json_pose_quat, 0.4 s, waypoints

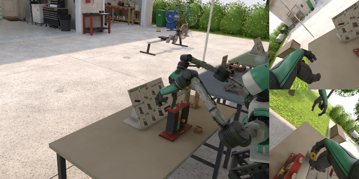R 570 25 330, 1 0 -100, 26 97 0, 23, tips 15 27 124, 24 65 125, 6 65 125, -10 43 56, -22 42 51. L 540 339 361, 0 0 -100, -100 1 0, 48, tips 15 -15 124, 24 -78 126, 6 -78 125, -10 -41 66, -21 -39 60. Base. Camera 230 1488 907, 37 -85 -37, -91 -41 5
{"right": {"position": [0.570, 0.025, 0.330], "rotation": [0.004, 0.129, 0.992, -0.001], "gripper": 0.023, "thumb": [0.015, 0.027, 0.124], "index": [0.024, 0.065, 0.125], "middle": [0.006, 0.065, 0.125], "ring": [-0.010, 0.043, 0.056], "little": [-0.022, 0.042, 0.051]}, "left": {"position": [0.540, 0.339, 0.361], "rotation": [0.001, -0.704, 0.711, -0.001], "gripper": 0.048, "thumb": [0.015, -0.015, 0.124], "index": [0.024, -0.078, 0.126], "middle": [0.006, -0.078, 0.125], "ring": [-0.010, -0.041, 0.066], "little": [-0.021, -0.039, 0.060]}, "base": [0.000, 0.000, 0.000]}

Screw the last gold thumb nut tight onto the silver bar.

{"right": {"position": [0.570, 0.025, 0.324], "rotation": [0.003, 0.131, 0.991, 0.001], "gripper": 0.008, "thumb": [0.016, 0.039, 0.121], "index": [0.023, 0.058, 0.124], "middle": [0.006, 0.060, 0.123], "little": [-0.021, 0.041, 0.051]}, "left": {"rotation": [0.001, -0.702, 0.713, -0.003], "thumb": [0.015, -0.015, 0.125]}}
